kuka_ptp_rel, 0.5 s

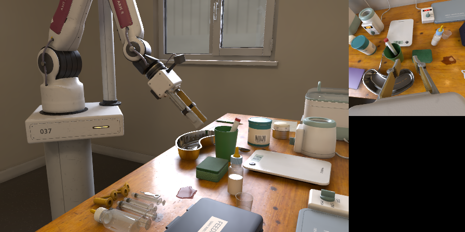R joints -47 23 139 -17 -25 9, 350 400 137, 38 58 -73, 83 -56 -2, 42. Camera 1091 101 333, -93 28 -23, 29 96 0

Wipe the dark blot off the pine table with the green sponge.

PTP_REL {A1 1.83, A2 10.24, A3 -9.33, A4 9.19, A5 0.37, A6 -5.10}
GRIP(111.2)
